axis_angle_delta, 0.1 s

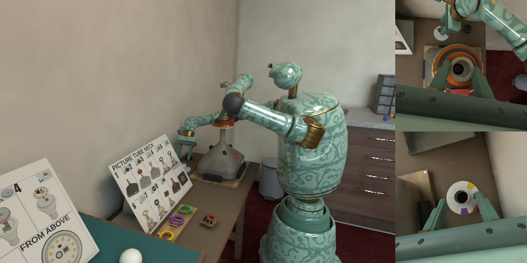R 673 -113 75, 14 50 -86, 96 -27 0, 54. L 449 -109 342, 45 -25 -86, -46 -89 1, 41. Base. Camera 431 1243 665, 11 -95 -30, -99 -12 0

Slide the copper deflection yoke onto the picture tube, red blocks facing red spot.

right position: 0.0 0.0 0.0
left position: 0.0 0.1 -2.2; gripper: 0.1
base: 0.0 0.0 0.0
